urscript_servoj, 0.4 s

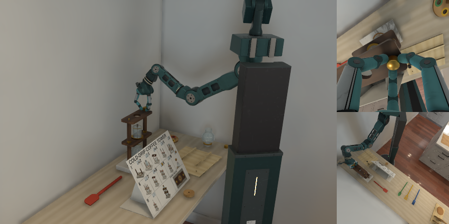R joints -48 49 72 21 -87 150, 436 461 331, 1 0 -100, -11 -99 0, 23, tips 0 -19 150, 18 10 151, -17 10 151. Torso joints 756. Base. Camera -1635 702 1094, 92 -17 -35, -17 -99 3
servoj([-0.8456, 0.8604, 1.2616, 0.3749, -1.5214, 2.6267])
rq_move(215)
set_thumb([0.000, -0.019, 0.150])
set_index([0.018, 0.010, 0.151])
set_middle([-0.017, 0.010, 0.151])
set_torso([0.756])
set_base([0.000, 0.000, 0.0000])

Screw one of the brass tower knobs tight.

servoj([-0.7925, 1.0647, 0.8158, 0.7146, -1.7716, 1.8134])
rq_move(208)
set_thumb([0.000, -0.021, 0.151])
set_index([0.016, 0.009, 0.150])
set_base([0.000, 0.000, -0.0001])
